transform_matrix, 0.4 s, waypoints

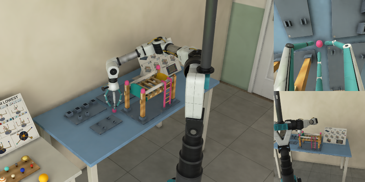R 577 -299 40, 0 0 -100, 39 -92 0, 46, tips 0 -30 200, 25 15 200, -26 14 200. Base. Camera -35 1464 1296, 21 -83 -52, -97 -25 0
matrix: 0.922 0.386 0.000 0.577 0.386 -0.922 -0.001 -0.299 0.000 0.001 -1.000 0.040; gripper: 0.046; thumb: 0.000 -0.030 0.200; index: 0.025 0.015 0.200; middle: -0.026 0.014 0.200
base: 0.000 0.000 0.000

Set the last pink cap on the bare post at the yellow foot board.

matrix: 0.922 0.386 0.000 0.578 0.386 -0.922 -0.001 -0.299 0.000 0.001 -1.000 0.008; middle: -0.025 0.014 0.200
